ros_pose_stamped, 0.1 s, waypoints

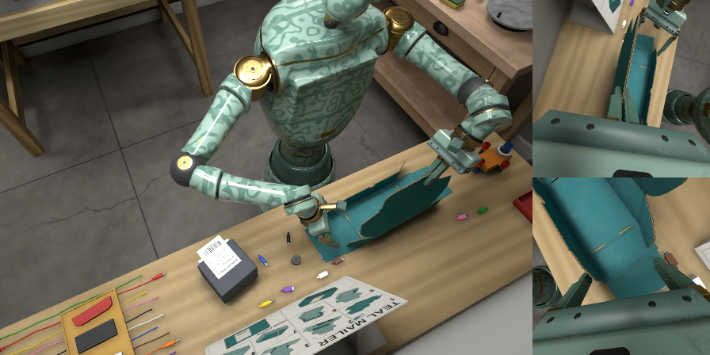R 471 -186 42, 17 49 -86, 94 -33 -1, 110. L 531 35 221, 6 -52 -85, -100 -5 -4, 2. Base. Camera 815 -538 1027, -49 22 -84, 44 90 -2
right_pose: {position: {x: 0.4713, y: -0.1860, z: 0.0420}, orientation: {x: -0.787, y: -0.556, z: -0.216, w: 0.157}}
right_gripper: {position: 0.1099}
left_pose: {position: {x: 0.5310, y: 0.0348, z: 0.2206}, orientation: {x: 0.695, y: -0.666, z: 0.209, w: 0.173}}
left_gripper: {position: 0.0023}
base: {forward: 0.0000, left: 0.0000, turn_left: 0.000}

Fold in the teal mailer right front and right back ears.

right_pose: {position: {x: 0.4725, y: -0.1861, z: 0.0415}, orientation: {x: -0.791, y: -0.552, z: -0.215, w: 0.155}}
right_gripper: {position: 0.1100}
left_pose: {position: {x: 0.5378, y: 0.0375, z: 0.2159}, orientation: {x: 0.699, y: -0.663, z: 0.205, w: 0.171}}
left_gripper: {position: 0.0000}
base: {forward: 0.0002, left: 0.0006, turn_left: 0.001}
